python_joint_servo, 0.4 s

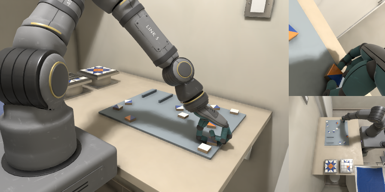R joints -29 39 -56 125 11 8 47, 405 -221 8, 0 0 -100, 33 -94 0, 12, tips 14 22 91, 14 58 93, 5 36 62. Torso joints 573. Base. Camera -129 -400 346, 74 57 -36, 62 -78 3
arm.servo_j([-0.505, 0.684, -0.982, 2.188, 0.184, 0.142, 0.816])
arm.gripper.move(0.012)
arm.move_thumb(0.014, 0.022, 0.091)
arm.move_index(0.014, 0.058, 0.093)
arm.move_middle(0.005, 0.036, 0.062)
torso.move(0.573)
base.move(0.000, 0.000, 0.000)

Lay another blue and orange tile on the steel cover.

arm.gripper.move(0.000)
arm.move_thumb(0.014, 0.024, 0.089)
arm.move_index(0.015, 0.052, 0.090)
arm.move_middle(0.005, 0.036, 0.058)
base.move(0.000, 0.000, -0.001)
